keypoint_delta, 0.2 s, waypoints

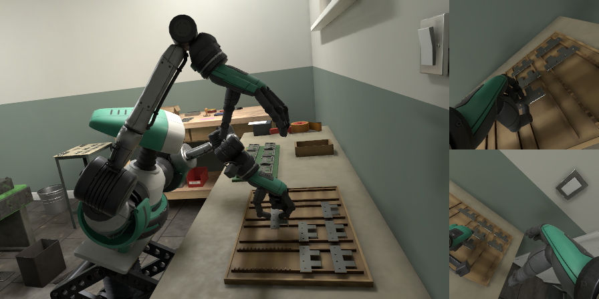R 38 130 626, -1 100 0, 99 1 -17, 96, tips 15 -12 123, 21 106 124, 4 106 125, -13 107 122, -28 104 102. L 84 409 790, -1 100 -1, -98 -1 19, 8, tips 18 -30 106, 18 -63 108, 6 -44 67, -9 -40 59, -21 -40 54. Base. Camera 1304, -3 25 97, 99 13 0

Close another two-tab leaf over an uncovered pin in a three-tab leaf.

R501500501499500500499500500 L506489545508499499492499503t500499499i501504498m500500498r499499499l500499499 B500500500
